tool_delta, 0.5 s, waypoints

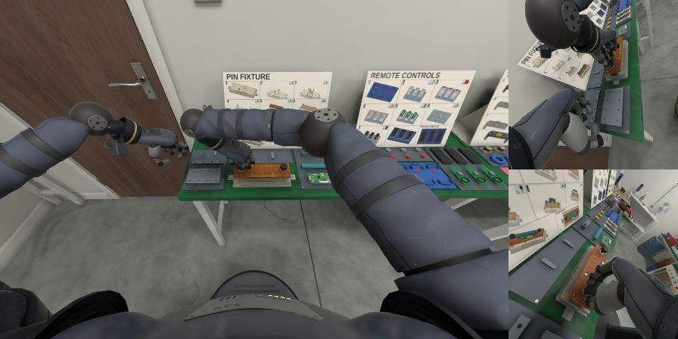R -48 468 385, 0 100 1, 100 0 3, 17, tips 16 30 124, 24 61 125, 6 63 125, -10 43 56, -22 42 51. L -261 422 367, 1 100 0, -81 1 -58, 11, tips 18 -28 106, 17 -66 108, 7 -43 74, -10 -40 66, -21 -39 59. Base. Head 0 52. Camera 1347, 0 79 61, 100 0 0

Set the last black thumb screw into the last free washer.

R500500500501500499513t500494500i500508500m500507500r500499502l501498502 L500499500500500499501t500500500i500500500m500500500r500500500l500500500 B500500499 E499500
